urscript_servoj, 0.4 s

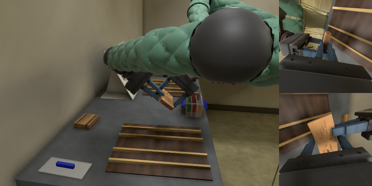R joints 115 20 -116 124 -122 70 17, 682 78 905, 64 8 -77, 76 9 64, 74. L joints 103 32 -110 90 144 -102 -29, 705 106 929, -76 -9 -65, 64 8 -76, 14. Torso joints 526. Base. Camera 609 868 1221, 20 -91 -35, -98 -22 0
servoj([2.0126, 0.3420, -2.0176, 2.1590, -2.1227, 1.2180, 0.3000]) # right
rq_move(84) # right
servoj([1.8050, 0.5590, -1.9217, 1.5653, 2.5195, -1.7866, -0.5026]) # left
rq_move(222) # left
set_torso([0.526])
set_base([0.000, 0.000, 0.0000])

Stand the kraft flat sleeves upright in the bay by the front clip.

servoj([2.0452, 0.3808, -1.9858, 2.2150, -2.0789, 1.2304, 0.2957]) # right
servoj([1.8055, 0.5589, -1.9215, 1.5662, 2.5200, -1.7863, -0.5017]) # left
rq_move(254) # left
set_base([0.000, 0.000, -0.0001])
